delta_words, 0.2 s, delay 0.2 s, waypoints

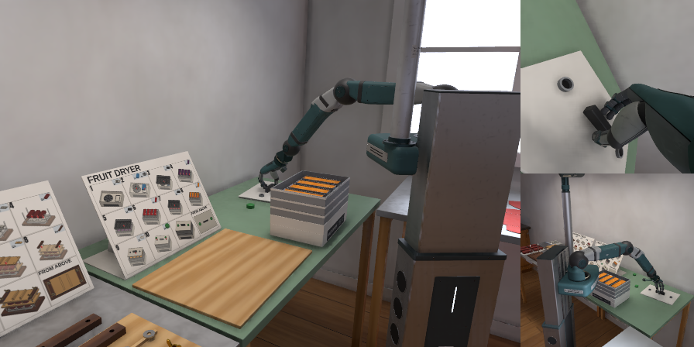R 55 514 1702, 12 95 27, -91 0 40, 34, tips 15 22 124, 23 70 125, 6 71 125. Base. Camera 548, 1 26 97, 100 -2 0

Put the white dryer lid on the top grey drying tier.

R tipaway 0 close 13t500506500i500494500m500492500 B500500499
